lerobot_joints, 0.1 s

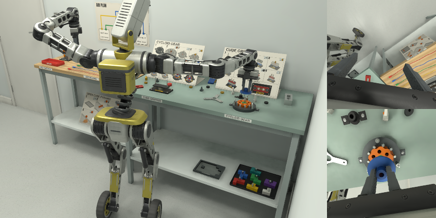R joints 88 102 -83 69 -91 95 -19, 241 -689 124, 0 0 -100, -23 -97 0, 23. L joints 22 122 -1 107 -55 102 -52, 285 425 317, 0 0 -100, 91 41 0, 110. Torso joints 399. Base. Camera -1472 -601 778, 88 22 -43, 24 -97 0
{"right_j1.pos": 88.1, "right_j2.pos": 101.5, "right_j3.pos": -82.6, "right_j4.pos": 69.0, "right_j5.pos": -91.5, "right_j6.pos": 95.3, "right_j7.pos": -19.4, "right_grip.pos": 21, "left_j1.pos": 22.2, "left_j2.pos": 121.5, "left_j3.pos": -1.0, "left_j4.pos": 106.6, "left_j5.pos": -54.6, "left_j6.pos": 102.0, "left_j7.pos": -51.7, "left_grip.pos": 100, "t1.pos": 399.2, "forward.pos": 0.0, "left.pos": 0.0, "turn_left.pos": 0.0}

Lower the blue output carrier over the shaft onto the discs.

{"right_j1.pos": 88.0, "right_j2.pos": 101.4, "right_j3.pos": -82.6, "right_j4.pos": 68.6, "right_j5.pos": -91.5, "right_j6.pos": 95.1, "right_j7.pos": -19.5, "right_grip.pos": 0, "left_j1.pos": 22.2, "left_j2.pos": 121.5, "left_j3.pos": -1.1, "left_j4.pos": 106.6, "left_j5.pos": -54.6, "left_j6.pos": 102.0, "left_j7.pos": -51.7, "left_grip.pos": 100, "t1.pos": 399.2, "forward.pos": 0.0, "left.pos": 0.0, "turn_left.pos": 0.0}
